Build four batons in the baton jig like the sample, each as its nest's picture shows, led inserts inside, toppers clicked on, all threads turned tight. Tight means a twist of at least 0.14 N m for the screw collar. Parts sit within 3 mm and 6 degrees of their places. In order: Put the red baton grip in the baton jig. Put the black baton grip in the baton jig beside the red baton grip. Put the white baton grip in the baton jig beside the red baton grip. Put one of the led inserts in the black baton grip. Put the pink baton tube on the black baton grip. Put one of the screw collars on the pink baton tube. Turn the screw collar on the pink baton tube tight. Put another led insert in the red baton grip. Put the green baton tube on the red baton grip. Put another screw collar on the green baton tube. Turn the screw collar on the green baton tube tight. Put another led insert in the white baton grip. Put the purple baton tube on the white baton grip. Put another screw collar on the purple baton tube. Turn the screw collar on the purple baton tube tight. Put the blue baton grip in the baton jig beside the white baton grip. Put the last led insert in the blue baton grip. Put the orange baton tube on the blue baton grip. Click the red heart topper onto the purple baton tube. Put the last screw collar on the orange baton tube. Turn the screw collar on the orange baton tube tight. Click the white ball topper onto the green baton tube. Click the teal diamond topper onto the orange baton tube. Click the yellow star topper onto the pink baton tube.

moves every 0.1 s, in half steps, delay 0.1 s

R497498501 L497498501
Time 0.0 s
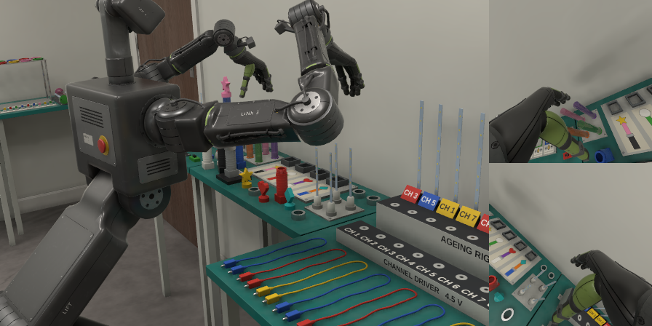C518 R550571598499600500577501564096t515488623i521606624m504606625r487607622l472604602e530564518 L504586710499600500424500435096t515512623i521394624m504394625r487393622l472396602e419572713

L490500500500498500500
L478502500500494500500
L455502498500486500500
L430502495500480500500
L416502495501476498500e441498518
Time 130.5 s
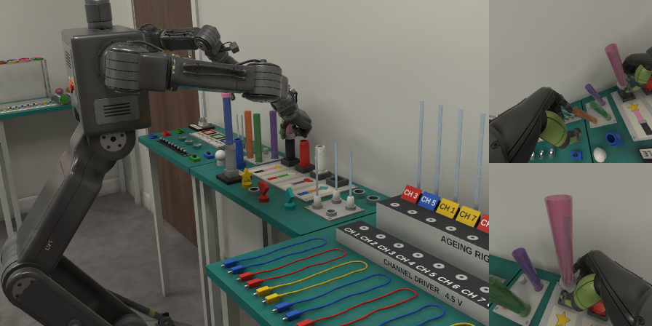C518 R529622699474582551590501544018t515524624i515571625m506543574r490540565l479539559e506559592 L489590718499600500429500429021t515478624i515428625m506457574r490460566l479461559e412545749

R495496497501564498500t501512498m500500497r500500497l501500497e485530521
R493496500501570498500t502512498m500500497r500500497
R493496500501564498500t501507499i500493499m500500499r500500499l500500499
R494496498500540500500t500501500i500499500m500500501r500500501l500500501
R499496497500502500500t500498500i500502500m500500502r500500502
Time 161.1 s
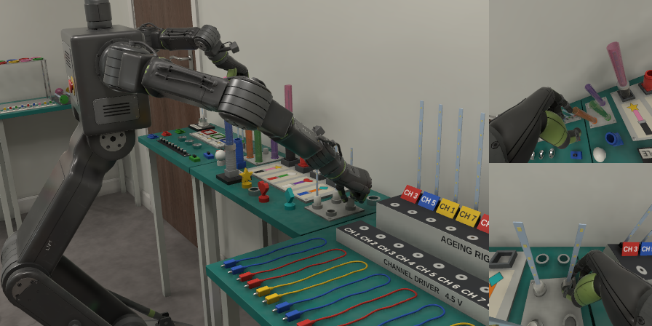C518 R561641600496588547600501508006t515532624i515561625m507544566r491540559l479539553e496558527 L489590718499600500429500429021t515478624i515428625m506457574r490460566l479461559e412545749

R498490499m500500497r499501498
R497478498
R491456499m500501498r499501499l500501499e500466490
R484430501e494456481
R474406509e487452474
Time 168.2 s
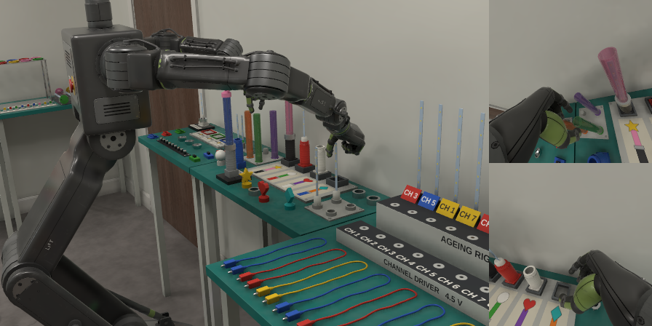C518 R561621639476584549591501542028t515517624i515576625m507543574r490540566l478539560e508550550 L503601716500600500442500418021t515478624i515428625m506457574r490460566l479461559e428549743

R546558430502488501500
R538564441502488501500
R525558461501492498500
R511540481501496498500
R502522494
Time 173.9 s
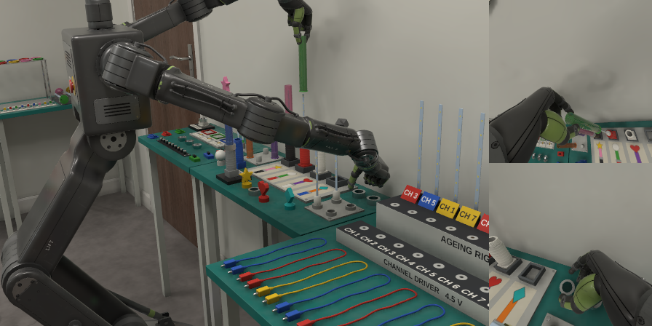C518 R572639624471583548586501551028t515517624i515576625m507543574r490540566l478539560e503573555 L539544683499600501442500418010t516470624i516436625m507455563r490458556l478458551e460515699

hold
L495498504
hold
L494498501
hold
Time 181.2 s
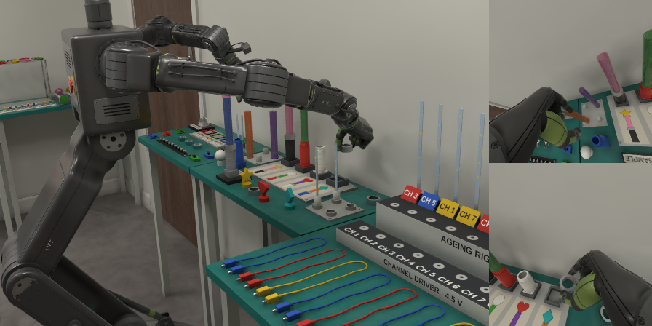C518 R564613638477583550590500543018t515523624i515568625m507545563r490542556l478542551e507552548 L494590709500600501439500421021t515478624i515428625m507456574r490460566l479461560e425538744

R457400580501512503500e509396547
R456402581500512500500
R453408582500512500500
R450414587499512502500
R448422588501512503500e492444568
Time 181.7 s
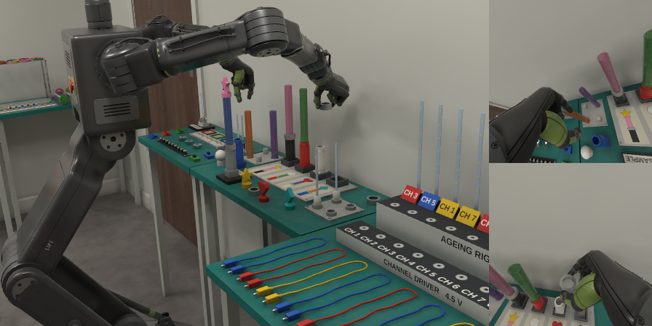C518 R553588661482583552594500533018t515523624i515568625m507545563r490542556l478542551e508526559 L494590709500600501439500421021t515478624i515428625m507456574r490460566l479461560e425538744

R447438587502510501500e490454571
R448458578500508500500
R457482555500506500500
R471498531501506498500
R486504510
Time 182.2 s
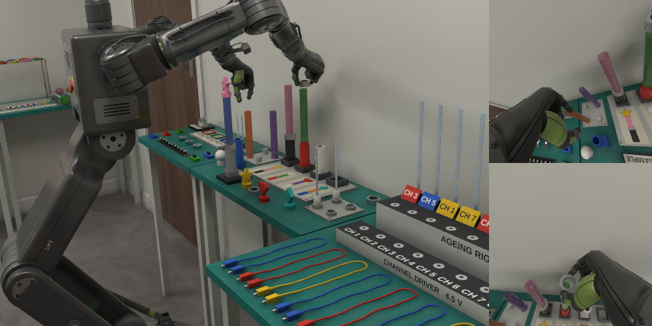C518 R541576680485584553597501526018t515523624i515568625m507545563r490542556l478542551e506516575 L494590709500600501439500421021t515478624i515428625m507456574r490460566l479461560e425538744

R494500501502500501500
R499498497
hold
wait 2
R501498496
hold
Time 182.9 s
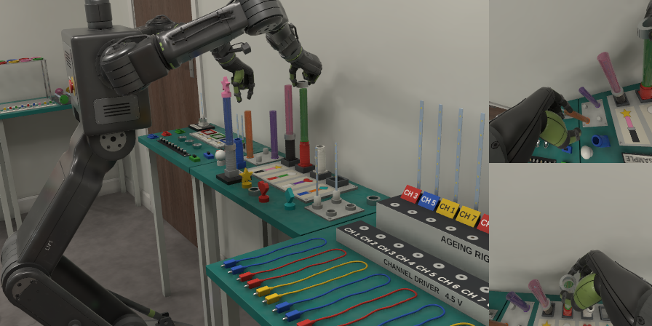C518 R540577682486583554597501525018t515523624i515568625m507545563r490542556l478542551e506516577 L494590709500600501439500421021t515478624i515428625m507456574r490460566l479461560e425538744

hold
hold
R497498501492500497500
R497498505479500492500
R497500508471500489500
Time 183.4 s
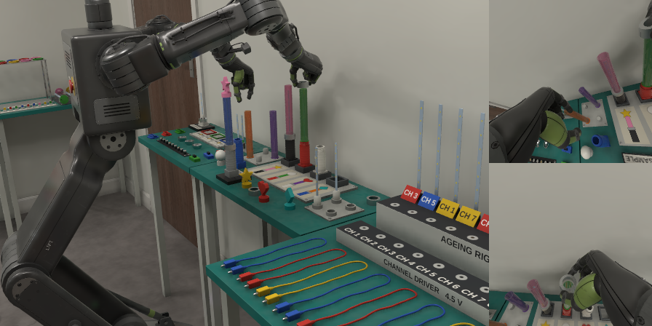C518 R540577682486584552597501525018t515523624i515568625m507545563r490542556l478542551e505516578 L494590709500600501439500421021t515478624i515428625m507456574r490460566l479461560e425538744

R495504507474500492500
R496506502482500495500
R500506493490500498500
R502504490e507514497
R502504487e510518490
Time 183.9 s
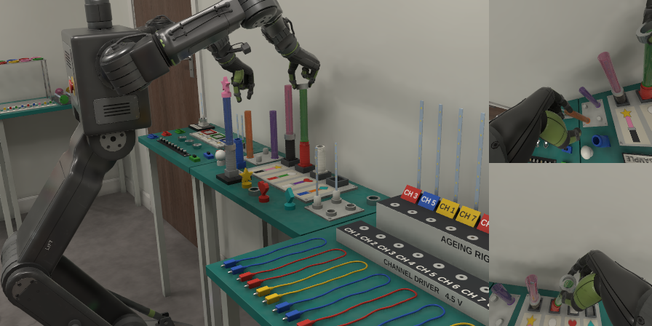C518 R540579682491594534597500525018t515523624i515568625m507545563r490542556l478542551e503513587 L494590709500600501439500421021t515478624i515428625m507456574r490460566l479461560e425538744

R500506490
R499508494503500499500
R498506496510500502500
R499506494521500505500
R499508494523500506500
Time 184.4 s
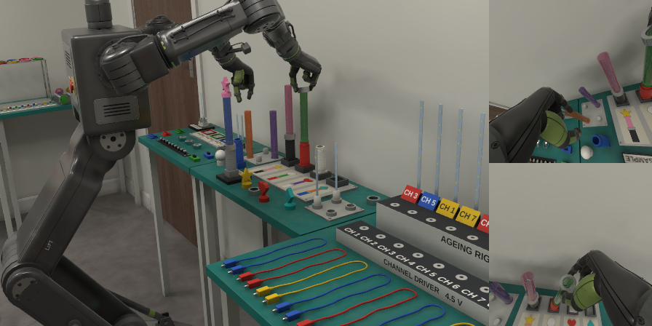C518 R540581681491593537597500525018t515523624i515568625m507545563r490542556l478542551e505516584 L494590709500600501439500421021t515478624i515428625m507456574r490460566l479461560e425538744

R501510496521500505500
R498508499517500504500
R497510501512500504500
R497506501509500501500
hold
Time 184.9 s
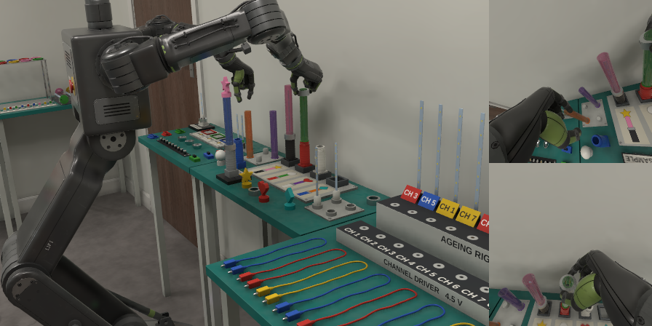C518 R540584681487584552597500525018t515523624i515568625m507545563r490542556l478542551e507522577 L494590709500600501439500421021t515478624i515428625m507456574r490460566l479461560e425538744

hold
hold
R499510497e500502507
R499528497501500503500
R498550499
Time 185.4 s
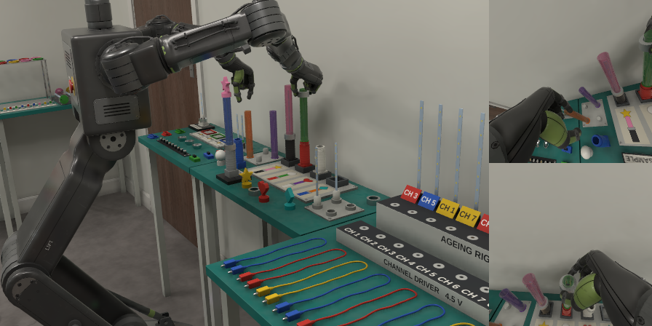C518 R540585681487583553597500525018t515523624i515568625m507545563r490542556l478542551e508523577 L494590709500600501439500421021t515478624i515428625m507456574r490460566l479461560e425538744

R497570498500500500500
R498582496e509556511
R498586496e506558512
R498584496e505564511
R497578498e503562509
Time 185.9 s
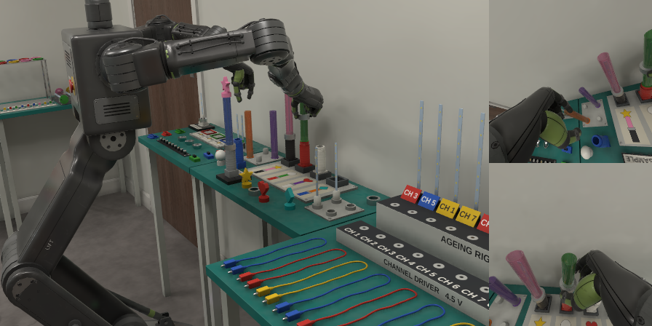C518 R540604681486583553597500525018t515523624i515568625m507545563r490542556l478542551e510535579 L494590709500600501439500421021t515478624i515428625m507456574r490460566l479461560e425538744

R498556499e499544512
R497534498
R499514497
hold
hold
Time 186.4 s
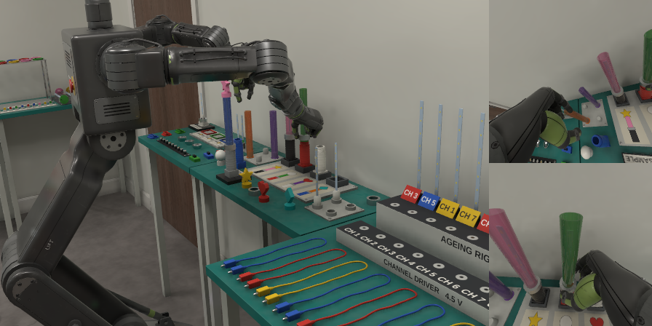C518 R540618681486583553597500525018t515523624i515568625m507545563r490542556l478542551e510546581 L494590709500600501439500421021t515478624i515428625m507456574r490460566l479461560e425538744

hold
R498498499
R498502499501500498500
R498506499
R498508499
R498506499t500513497r500501499
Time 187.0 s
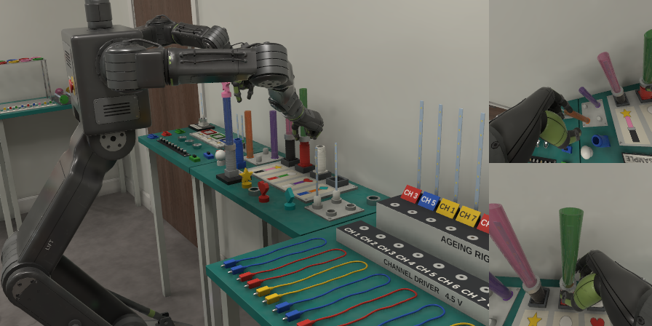C518 R540620681486583554597500525018t515523624i515568625m507545563r490542556l478542551e510547581 L494590709500600501439500421021t515478624i515428625m507456574r490460566l479461560e425538744

hold
hold
hold
hold
R495498497500530500500
R492500494500560500500e494526530
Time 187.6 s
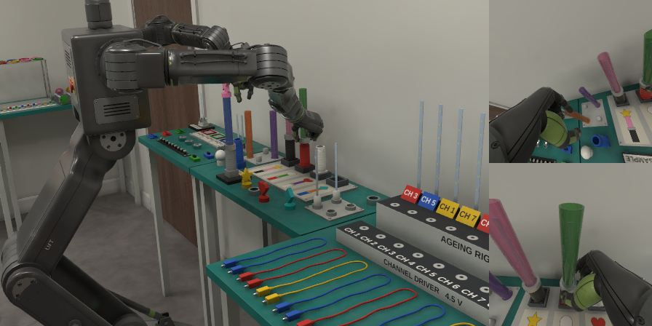C518 R540621682486583554597500525018t515523624i515568625m507545563r490543556l478542551e510548581 L494590709500600501439500421021t515478624i515428625m507456574r490460566l479461560e425538744

R488500496500570500500e489522551
R490498500498570499500e482536561
R492500502498572499500e475546568
R493500500500568500500t501510498i501490497
R494500498500544500500t500503499i500497499e477530547
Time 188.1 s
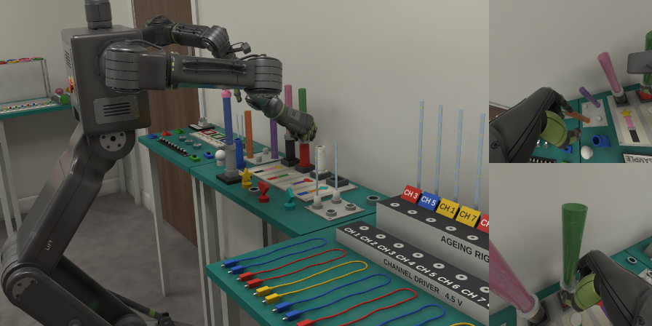C518 R539621681520584551594499465018t514524624i515568625m507545563r490543556l478542551e506557593 L494590709500600501439500421021t515478624i515428625m507456574r490460566l479461560e425538744

R497498498500512500500t500499500i500501500
R503500495499464502500t500497500i500503500
R507502493498422503500t500496500i500503500e530480414
R510500492501404503500t500497500e529474406
R507498497501402503500t500499500i500503500m500499502r500499501l500499501e519464423
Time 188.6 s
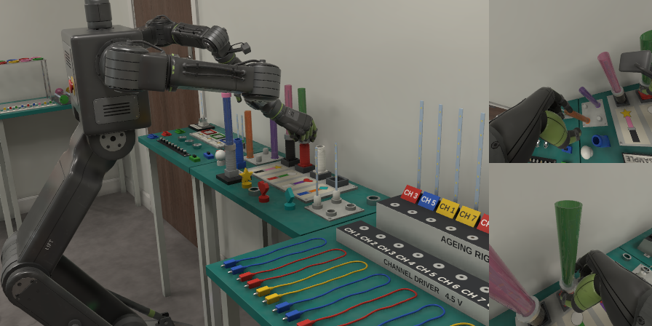C518 R539621681519584550594500465022t514521624i515571625m507545563r490543556l478542551e507558590 L494590709500600501439500421021t515478624i515428625m507456574r490460566l479461560e426538744

R503494499502420501500i500502500m500499505r500499502
R503494499503442499500t501500500m500498507r500498506l501498505
R500496500501456498500m500499507r500499504l501499504e503458507
R501496498501462498500t501504501i500495500m499500507r500499508l501499507
R503494499503476499500e498464523 Le500500500
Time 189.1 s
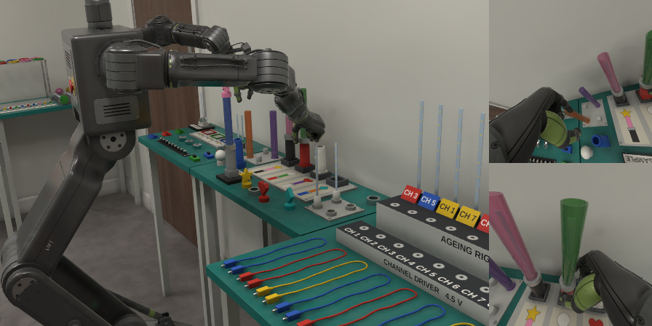C518 R539622681478584549592502538024t514519624i515574625m507543570r490541561l479539555e510549580 L494590709500600501439500421021t515478624i515428625m507456574r490460566l479461560e425538744

Rt500504500e499490509
R495498497499508502500
R493498495497524501500t501507499i501492499m500500499r500500498l500500499
R495498497500532500500t502512497i502487497m500500497r500500497l500500497
R497498498501536498500t502513497i502486496r500500497
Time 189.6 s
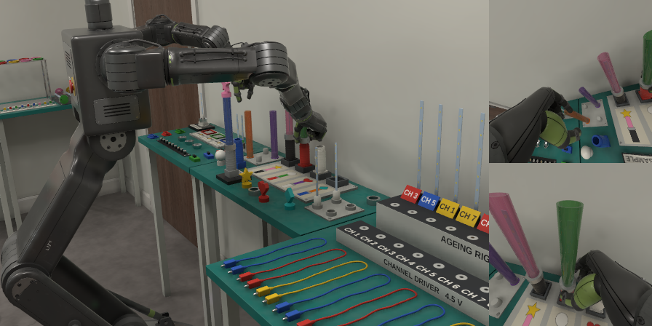C518 R539621681477584549591502541019t514523624i515570625m506543574r490540566l479539559e510548580 L494590709500600501439500421021t515478624i515428625m507456574r490460566l479461560e425538744

R494498498500554500500t502514497i502485496m500500497r500500497l501500497
R492498497500580500500i501486497m500500497r500500497e488540538
R490496500501596498500m500500497r500500497l501501498e480534574
R489496502499602497500i501487497l500500498e469532605
R489498502498580499500t501507499i501494499l500500499e468522592
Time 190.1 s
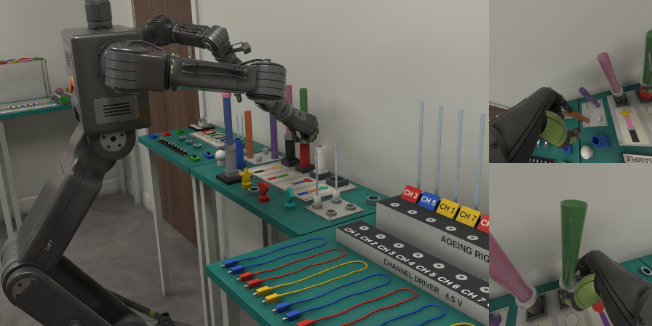C518 R539621681509584554598502481017t515524624i515569625m506543569r490540561l479539555e507558587 L494590709500600501439501421021t515478624i515428625m507456574r490460566l479461560e425537744

R493498500498542499500t500499500i501500500m500500502r500500501l500499501
R501498496500488500500t500498500i500502500m500500502
R505498493500436500500t500497500i500503500
R508498491500408500500r500500501e531472402
R508500496499398502500e524464417
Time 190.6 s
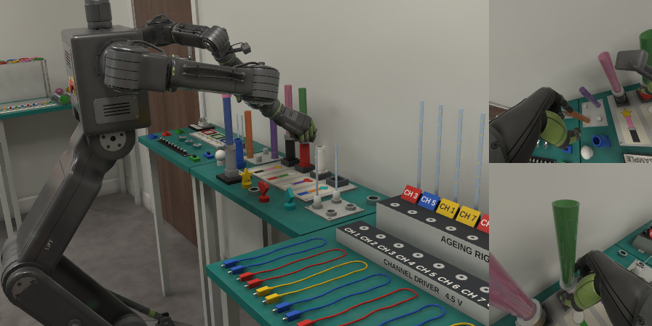C518 R539621681518584551594501466021t515521624i516571626m506543570r490540561l479539555e506560591 L494590709500600501439500421021t515478624i515428625m507456574r490460566l479461560e426537744

R506498499500410500500i500501500m500500501r500500502l500500501e514462444
R502494501503436499500m500500502l500500502
R499494502502454501500t500499500i499501500m500500503r500500502l500500503
R500496500500458500500t500501500i499498500m500500503r499500503l500500503
R501496498501468498500t501503500i500497500
